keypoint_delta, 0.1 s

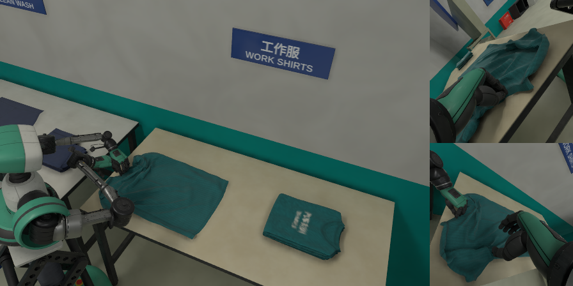R -493 1303 1301, 13 98 12, 75 -17 64, 47, tips 15 16 124, 21 78 125, 4 78 126, -13 78 122, -28 80 109. L -499 1520 1509, 16 97 -19, -63 25 74, 0, tips 15 -48 123, 22 -51 126, 5 -45 125, -13 -47 122, -28 -49 110. Base. Camera 2336, 1 65 76, 100 -2 0

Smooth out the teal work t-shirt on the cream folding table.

R500500500t500500500i500500501m500500499r500499500l500500500 L501502499496501503502499497t506465477i496525487m500511493r500500500l500499500 B500500500
